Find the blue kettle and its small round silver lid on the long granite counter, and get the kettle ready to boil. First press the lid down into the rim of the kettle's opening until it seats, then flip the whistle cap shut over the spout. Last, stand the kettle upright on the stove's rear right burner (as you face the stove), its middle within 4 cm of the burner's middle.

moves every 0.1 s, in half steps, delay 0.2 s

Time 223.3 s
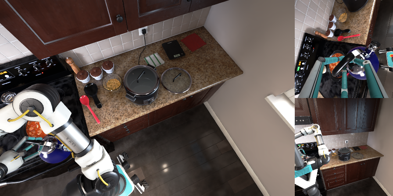C567 R352689272500576565505565424002t500501698i495514698m495505700e409603287

B503508503
B501503501
R508488499
hold
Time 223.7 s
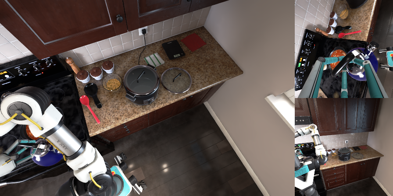C567 R347690270499576565506565424002t500501697i495514698m495506700e404603286

hold
hold
hold
hold
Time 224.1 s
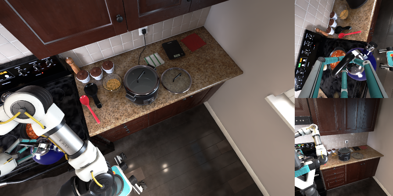C567 R348689271499576564505564424002t500501698i495514698m495505700e404603286

R493490502
R484490516499498502500
R475490536499496502500
R472490550499496502500
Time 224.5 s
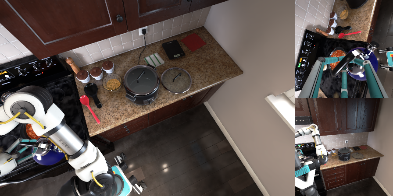C567 R347690272499576564506564424002t500501698i494514698m495505700e404603286

R466490566499494502500
R462490575499494502500
R455490580500494503500
R453490578500494503500
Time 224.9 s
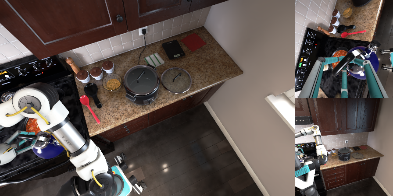C567 R341690284497577564508564424002t500501697i495514698m495505700e407607293

R453490578500492503500e516524531
R456490578499492502500e515522528
R458490579499492502500e514522527
R456488581500492503500e510524526
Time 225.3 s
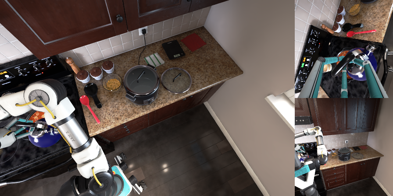C567 R333690300495577564511564424002t500501697i494514698m495505700e410611298

R455488580499492504500e508524525
R455490580500492503500e504526524
R453490578500492503500e501526521
R456490578500492503500e497528519
